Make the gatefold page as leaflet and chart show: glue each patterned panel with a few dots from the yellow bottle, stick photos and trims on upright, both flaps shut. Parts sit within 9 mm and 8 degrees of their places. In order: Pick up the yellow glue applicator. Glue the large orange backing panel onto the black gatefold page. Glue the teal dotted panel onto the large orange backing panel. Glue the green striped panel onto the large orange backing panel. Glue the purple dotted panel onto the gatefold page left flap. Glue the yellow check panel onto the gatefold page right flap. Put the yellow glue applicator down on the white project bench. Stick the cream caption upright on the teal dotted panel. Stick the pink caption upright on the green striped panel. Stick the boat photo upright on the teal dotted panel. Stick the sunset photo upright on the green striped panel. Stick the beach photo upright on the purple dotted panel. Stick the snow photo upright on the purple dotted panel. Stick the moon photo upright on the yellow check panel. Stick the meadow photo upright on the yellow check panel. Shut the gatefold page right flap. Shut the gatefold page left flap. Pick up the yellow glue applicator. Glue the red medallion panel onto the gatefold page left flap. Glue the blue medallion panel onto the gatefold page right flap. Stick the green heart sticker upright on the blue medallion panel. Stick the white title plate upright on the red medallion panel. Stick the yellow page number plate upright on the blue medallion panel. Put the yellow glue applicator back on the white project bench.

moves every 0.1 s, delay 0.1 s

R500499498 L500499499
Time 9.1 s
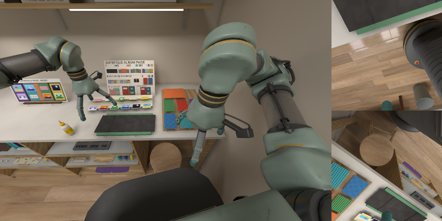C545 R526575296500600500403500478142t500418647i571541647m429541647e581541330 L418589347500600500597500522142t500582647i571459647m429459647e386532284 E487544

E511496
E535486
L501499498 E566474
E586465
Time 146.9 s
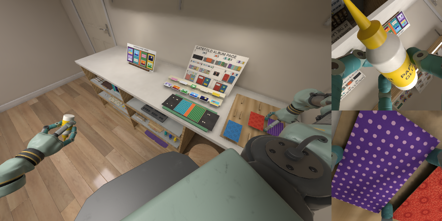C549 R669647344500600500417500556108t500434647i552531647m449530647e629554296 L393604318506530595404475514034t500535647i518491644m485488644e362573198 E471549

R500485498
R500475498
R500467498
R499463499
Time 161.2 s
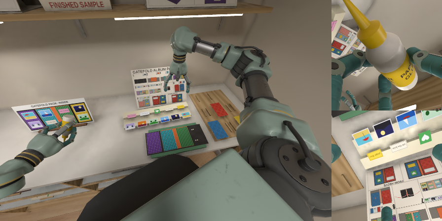C549 R518597380501600500420501559124t500430646i561535647m439535647e578548343 L395605316506530595404475514034t500535647i519491645m485488644e364573196 E471549

hold
hold
hold
hold
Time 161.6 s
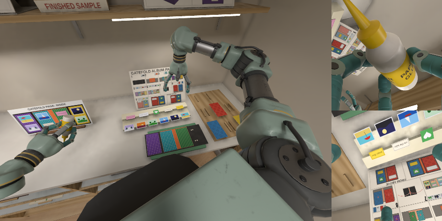C549 R517597380501600500420500559124t500430646i561535647m439535647e577548344 L394604317506529595404475513034t500535647i519491645m485488644e363574197 E471549

hold
R502498513501509505500t500497500i503501500m497501500
R508497524502519509500m497502500
R521500534502529513500i502501500
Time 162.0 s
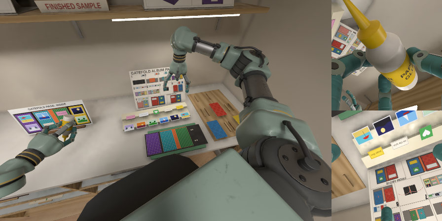C549 R518597386494600502429495570130t500427646i563536647m437536647e578549344 L394605317506530595404475514034t500535647i519491645m485488644e364574197 E471549

R532506536502534514500t500499500
R546513536501538513500
R555519532499539511500
R563524526497538508500
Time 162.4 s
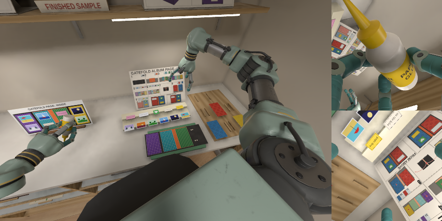C549 R531601398482598507465487593131t500426646i563536647m436537647e587553340 L394604317506529595404475513034t500535647i519491645m485488644e363574197 E471549

R566527519497536506500
R568529511497533504500
R569530504496531503500
R569530498496530501500
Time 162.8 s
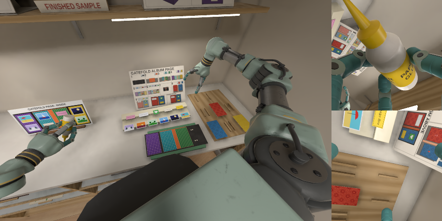C549 R559614404479597511513492599131t500426646i563536647m436537647e598557333 L394604317506529595404475514034t500535647i519491645m485488644e363574197 E471549

R569530494496529501500
R568530490495528500500
R567529486495526500500
R566529482495525499500
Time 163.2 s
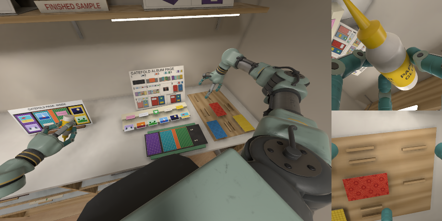C549 R581624401483598511543497590131t500426646i563536647m436537647e607559326 L394604317506529595404475514034t500535647i519491645m485488644e363574197 E471549

R566528478495525498500
R565527475495525498500
R564525472495524497500
R563525468495523497500
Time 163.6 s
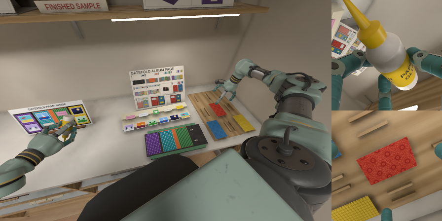C549 R605635393488599509569501573131t500426646i563536647m436537647e614560319 L394604317506529595404475514034t500535647i519491645m485488644e363574197 E471549

R562524465495523497500
R561522463495523497500
R560521461495523496500
R558519459495522496500
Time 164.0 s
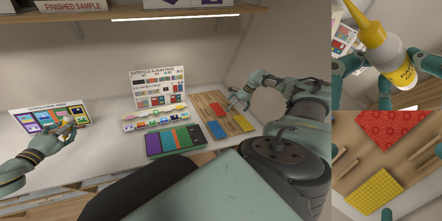C549 R631645378495600505589502546131t500426646i563536647m436537647e619559312 L394604317506529595404475514034t500535647i519491645m485488644e363574197 E471549

R553518459495520496500
R545514464496517497500
R534511470497513497500
R521505481498508498500
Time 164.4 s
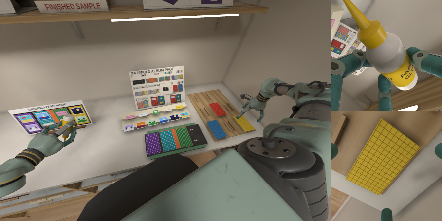C549 R647651366500600500596500527131t500426646i563536647m436537647e622559309 L394604318506530595404475514034t500535647i519491645m485488644e362574198 E471549

hold
R501499497
hold
hold
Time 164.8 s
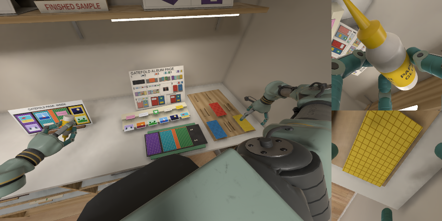C549 R648651365500600500597500525131t500426646i563536647m436537647e622559308 L394604318506530595404475513034t500535647i519491645m485488644e363574198 E471549

hold
hold
R499498499
R498498499
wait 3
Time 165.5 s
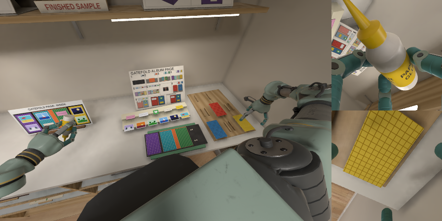C549 R647651365500600500597500526131t500426646i563536647m436537647e622559308 L394604318506530595404475514034t500535647i519491645m485488644e363574198 E471549

R499510499
R498520500
R497527500501500500500
R498523500
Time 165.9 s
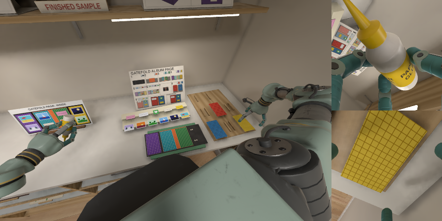C549 R647658366500600500597500525131t500426646i563536647m436537647e620563311 L394604318506530595404475513034t500535647i519491645m485488644e363574198 E471549

R499518500
R499514499
R499511499
R500510498
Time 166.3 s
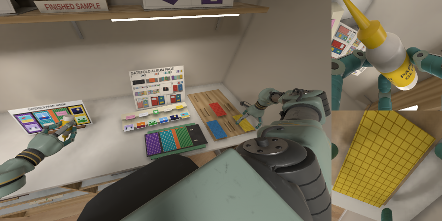C549 R647664366500600500597500525131t500426646i563536647m436537647e618568313 L394604317506530595404475514034t500535647i519491645m485488644e363574197 E471549

hold
hold
R500499499
Rt500505500i497498500m503498500
